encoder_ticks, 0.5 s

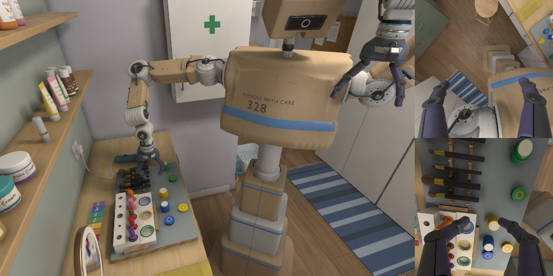R joints 59 84 -97 111 -55 -16 -22, 211 -490 911, 0 0 -100, -69 72 0, 52, tips 0 -35 146, 0 34 146. L joints -2 146 71 125 -74 77 -90, 169 226 1387, 0 0 -100, 0 -100 0, 126, tips 0 75 146, 0 -74 147. Torso joints 652. Base. Camera 844 52 1620, -78 -32 -54, -38 93 -1
2718,3009,947,3308,1426,1869,1794,52,0,-35,146,0,34,146,2025,3714,2855,3470,1204,2926,1023,126,0,75,146,0,-74,147,652,0,0,2048

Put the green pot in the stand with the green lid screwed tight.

2556,3030,836,3414,1680,1721,1529,52,0,-35,146,0,34,146,2024,3716,2854,3468,1204,2924,1023,126,0,75,146,0,-74,147,652,0,0,2048
